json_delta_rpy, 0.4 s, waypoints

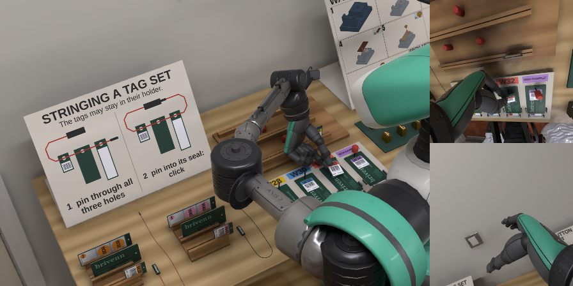R 457 -237 1324, 80 49 -34, 59 -75 31, 96, tips 15 -12 123, 21 106 124, 4 106 125, -13 107 122, -28 104 102. L 358 -134 891, -84 -8 -54, -51 -20 84, 0, tips 15 -39 124, 17 -50 125, 7 -45 64, -10 -42 58, -21 -41 52. Camera -266 766 1995, 54 -49 -69, -71 -70 -7

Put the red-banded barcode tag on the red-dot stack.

{"right": {"position": {"x": -0.1, "y": 0.1, "z": 0.2}}, "left": {"position": {"x": 0.2, "y": 0.0, "z": -2.0}, "rotation": {"roll": -0.7, "pitch": -1.4, "yaw": -0.7}, "thumb": {"thumb_x": 0.9, "thumb_y": -6.4, "thumb_z": -2.1}, "index": {"index_x": 0.9, "index_y": 6.1, "index_z": -2.7}, "middle": {"middle_x": 0.0, "middle_y": 0.0, "middle_z": -0.1}, "ring": {"ring_x": -0.4, "ring_y": 0.5, "ring_z": 0.5}, "little": {"little_x": 0.7, "little_y": 0.8, "little_z": 0.7}}}
